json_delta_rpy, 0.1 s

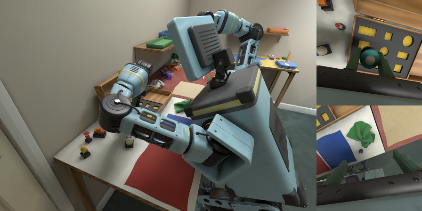R 347 -257 1110, 0 0 -100, 0 -100 0, 110. L 537 105 917, 25 5 -97, 18 -98 0, 39. Base. Camera 60 650 1374, 44 -71 -55, -84 -54 3

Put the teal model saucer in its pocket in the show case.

{"left": {"position": {"x": 8.6, "y": -17.6, "z": -0.3}, "grip": 0.31}}
